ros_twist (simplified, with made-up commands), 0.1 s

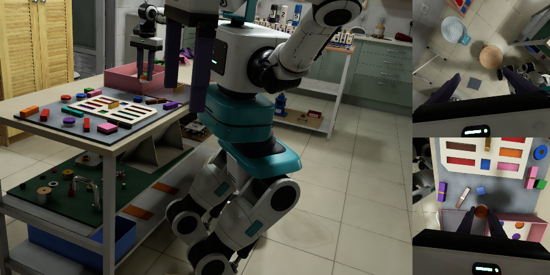R 233 -457 108, 0 0 -100, 64 -77 1, 38. L 405 472 324, 0 0 -100, 0 -100 0, 128. Base. Camera 629 1069 508, -39 -84 -38, -92 38 10

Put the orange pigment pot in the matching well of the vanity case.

right_twist: {linear: {x: 0.045, y: -0.135, z: 0.061}, angular: {x: 0.00, y: 0.00, z: 0.00}}
right_gripper: {position: 0.034}
left_twist: {linear: {x: 0.000, y: 0.000, z: 0.000}, angular: {x: 0.00, y: 0.00, z: 0.00}}
left_gripper: {position: 0.128}
cmd_vel: {linear: {x: 0.000, y: 0.000}, angular: {z: 0.00}}
